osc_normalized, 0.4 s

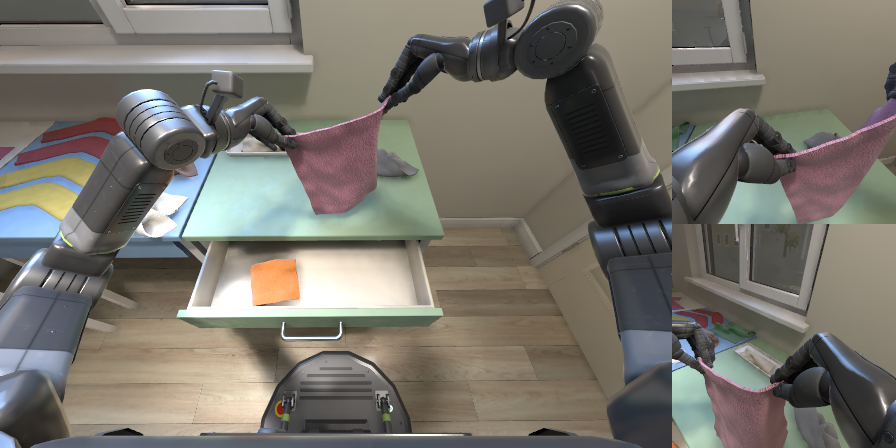R 559 -93 1074, 5 59 -80, 88 36 32, 0, tips 13 38 126, 24 48 125, 3 50 127, -12 47 122, -28 49 109. L 534 88 1002, 21 -63 -75, -97 -8 -21, 0, tips 15 -38 126, 24 -50 126, 4 -52 126, -13 -47 121, -28 -49 109. Base. Head 0 48. Camera 130 0 1290, 58 0 -82, 0 -100 0

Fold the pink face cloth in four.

[-0.045, -0.002, -0.104, 0.065, 0.005, -0.131, 1.00, 0.000, 0.000, 0.000, 0.000, 0.000, 0.000, 0.000, 0.000, 0.000, 0.000, 0.000, 0.000, 0.000, 0.000, 0.000, 0.008, 0.051, 0.032, 0.185, -0.059, -0.033, 0.99, 0.000, 0.000, 0.000, 0.000, 0.000, 0.000, 0.000, 0.000, 0.000, 0.000, 0.000, 0.000, 0.000, 0.000, 0.000, 0.000, 0.000, 0.000, 0.000, 0.000]
